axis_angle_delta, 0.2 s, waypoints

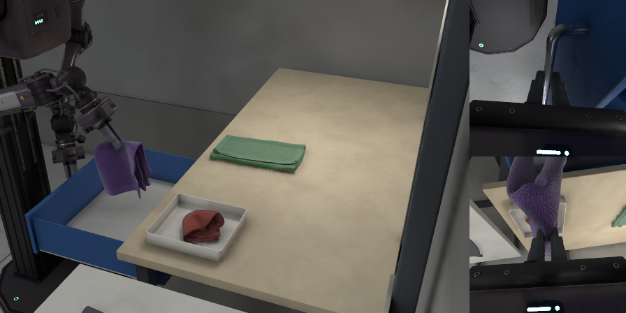R 448 -167 1021, 56 6 -82, -1 100 7, 8. L 110 15 705, 31 -35 -89, 95 1 33, 12. Base. Camera 1218 -1265 1737, -31 81 -50, 93 36 0

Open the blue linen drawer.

right position: -1.0 2.9 -1.2; rotation: -0.11 0.93 0.36 0.6; gripper: 0.5
left position: -0.7 0.2 -0.2; rotation: 0.22 0.85 -0.48 0.9; gripper: 0.0
base: 0.0 0.0 0.0
